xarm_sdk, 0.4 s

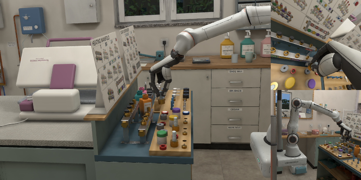R 598 -157 1026, -1 0 -100, 93 -38 -1, 4, tips 22 55 176, 33 79 177, 8 81 178, -14 60 80, -31 60 72. Base. Camera 450 1349 1435, 17 -95 -25, -98 -17 -5
arm.set_servo_cartesian([598.0, -156.6, 1026.0, -179.7, 0.1, 67.8])
arm.set_gripper_position(24)
arm.move_thumb(22.3, 54.6, 175.5)
arm.move_index(33.2, 78.9, 177.3)
arm.move_middle(8.0, 80.7, 177.6)
arm.move_ring(-14.2, 60.5, 79.7)
arm.move_little(-31.1, 59.5, 72.4)
base.move(0.0, 0.0, 0.0)

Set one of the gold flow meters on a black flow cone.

arm.set_servo_cartesian([662.0, -64.7, 1048.8, -179.8, -0.2, 56.2])
arm.set_gripper_position(0)
arm.move_thumb(21.3, 66.2, 171.5)
arm.move_index(32.2, 73.8, 175.3)
arm.move_middle(8.2, 72.3, 173.9)
arm.move_ring(-14.2, 61.3, 79.2)
arm.move_little(-30.2, 58.8, 72.7)
base.move(-0.1, 0.0, 0.0)
